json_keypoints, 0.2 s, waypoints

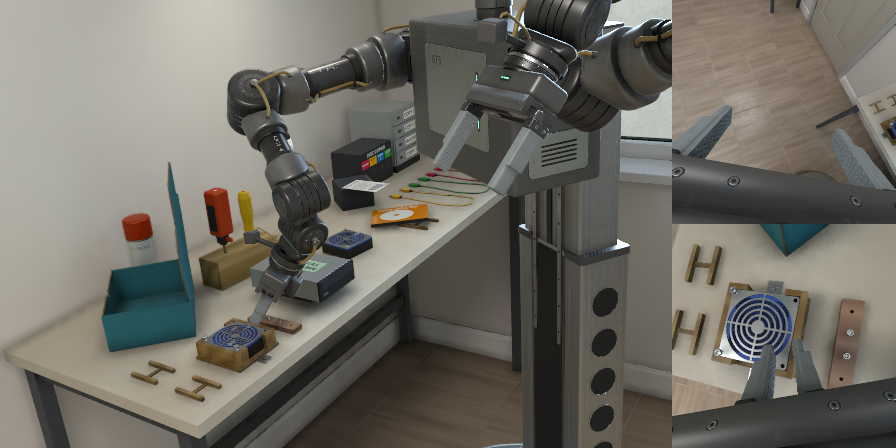R 520 -126 846, 46 -26 -85, -55 -83 -4, 20. L 373 459 1256, 64 3 -76, 2 -100 -2, 110. Base. Camera 790 1183 1520, -30 -88 -35, -93 36 -10
{"right": {"points": [464.5, -94.8, 948.2, 530.7, -109.2, 847.2, 508.7, -142.5, 845.4]}, "left": {"points": [295.6, 455.5, 1347.9, 374.1, 393.8, 1254.8, 371.7, 523.7, 1257.5]}, "base": [0.0, 0.0, 0.000]}

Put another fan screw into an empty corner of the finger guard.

{"right": {"points": [430.4, -126.4, 937.5, 494.3, -143.6, 835.4, 472.2, -177.0, 835.0]}, "left": {"points": [295.4, 455.6, 1347.8, 373.8, 394.0, 1254.7, 371.4, 524.0, 1257.4]}}
